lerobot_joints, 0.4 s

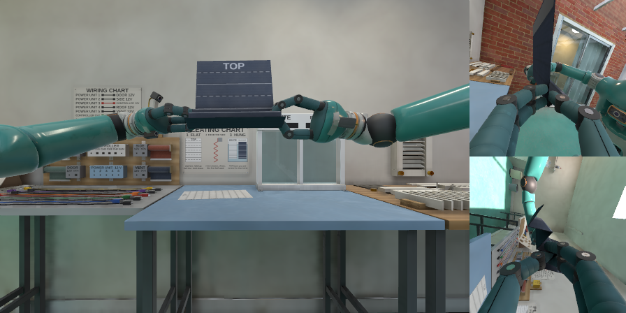R joints 102 73 -82 85 23 60 56, 568 -85 1070, -2 99 14, -24 -14 96, 0, tips 0 0 143, 12 3 144, -12 3 146. L joints 86 39 -14 52 -43 95 -147, 593 91 1076, -29 -95 7, -93 30 22, 0, tips 0 8 146, 12 -8 146, -12 -8 146. Torso joints 385. Base. Head 0 0. Camera 186 0 982, 100 0 0, 0 -100 0
{"right_j1.pos": 101.9, "right_j2.pos": 72.9, "right_j3.pos": -81.8, "right_j4.pos": 85.4, "right_j5.pos": 22.7, "right_j6.pos": 59.5, "right_j7.pos": 56.2, "right_grip.pos": 0, "right_thumb_x.pos": 0.0, "right_thumb_y.pos": 0.1, "right_thumb_z.pos": 142.5, "right_index_x.pos": 11.5, "right_index_y.pos": 2.8, "right_index_z.pos": 144.2, "right_middle_x.pos": -11.5, "right_middle_y.pos": 3.2, "right_middle_z.pos": 145.8, "left_j1.pos": 86.1, "left_j2.pos": 39.3, "left_j3.pos": -13.8, "left_j4.pos": 52.4, "left_j5.pos": -42.7, "left_j6.pos": 95.4, "left_j7.pos": -147.4, "left_grip.pos": 0, "left_thumb_x.pos": 0.0, "left_thumb_y.pos": 8.1, "left_thumb_z.pos": 145.5, "left_index_x.pos": 11.5, "left_index_y.pos": -7.7, "left_index_z.pos": 145.7, "left_middle_x.pos": -11.5, "left_middle_y.pos": -7.7, "left_middle_z.pos": 146.5, "t1.pos": 384.8, "forward.pos": 0.0, "left.pos": 0.0, "turn_left.pos": 0.0, "pan.pos": -0.1, "tilt.pos": 0.1}

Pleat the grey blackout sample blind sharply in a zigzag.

{"right_j1.pos": 99.4, "right_j2.pos": 71.2, "right_j3.pos": -77.5, "right_j4.pos": 82.9, "right_j5.pos": 16.9, "right_j6.pos": 61.9, "right_j7.pos": 39.1, "right_grip.pos": 0, "right_thumb_x.pos": 0.0, "right_thumb_y.pos": 19.5, "right_thumb_z.pos": 130.0, "right_index_x.pos": 11.5, "right_index_y.pos": -10.2, "right_index_z.pos": 137.2, "right_middle_x.pos": -11.5, "right_middle_y.pos": -15.3, "right_middle_z.pos": 135.3, "left_j1.pos": 83.5, "left_j2.pos": 42.8, "left_j3.pos": -15.2, "left_j4.pos": 60.0, "left_j5.pos": -42.9, "left_j6.pos": 89.9, "left_j7.pos": -147.5, "left_grip.pos": 16, "left_thumb_x.pos": 0.0, "left_thumb_y.pos": 19.9, "left_thumb_z.pos": 145.5, "left_index_x.pos": 11.5, "left_index_y.pos": -18.2, "left_index_z.pos": 146.6, "left_middle_x.pos": -11.5, "left_middle_y.pos": -18.8, "left_middle_z.pos": 146.5, "t1.pos": 384.5, "forward.pos": 0.1, "left.pos": -0.1, "turn_left.pos": 0.0, "pan.pos": -0.1, "tilt.pos": 0.1}
